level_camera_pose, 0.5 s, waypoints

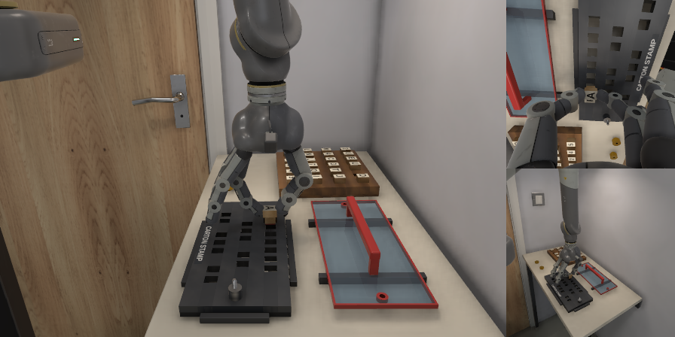R 17 289 579, 0 100 0, -100 0 4, 18, tips 0 -21 175, 30 95 176, 0 20 178, -30 99 175. Camera 354, -1 36 93, 100 4 0
R504572395500600500400500504018t500500500i500500500m500500500r500500500

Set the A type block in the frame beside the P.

R504574394500600500400500504003t500514495m500478490
